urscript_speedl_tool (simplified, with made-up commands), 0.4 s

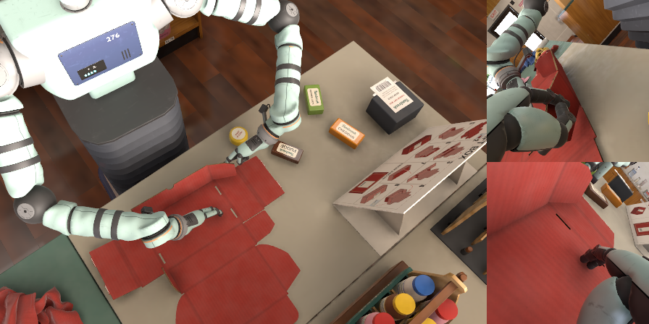R -120 1126 352, 2 100 0, 85 -2 53, 81, tips 13 -32 88, 17 109 90, 3 111 90. L 4 1090 536, -20 97 -14, 79 25 57, 0, tips 27 -66 80, 25 -92 102, 4 -33 54. Base. Camera 1123, 1 90 44, 100 -1 0

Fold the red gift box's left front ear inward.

right: speedl(in_tool([0.000, 0.000, 0.000, 0.00, 0.00, 0.00]), a=5)
right: rq_move(0)
right: set_thumb([0.000, 0.000, 0.000])
right: set_index([0.001, 0.003, 0.000])
right: set_middle([-0.002, -0.003, 0.001])
left: speedl(in_tool([-0.064, -0.112, 0.021, 0.00, 0.00, 0.00]), a=5)
left: rq_move(255)
left: set_thumb([0.000, 0.000, 0.000])
left: set_index([0.000, 0.000, 0.000])
left: set_middle([0.000, 0.000, 0.000])
set_base([0.000, 0.000, 0.000])
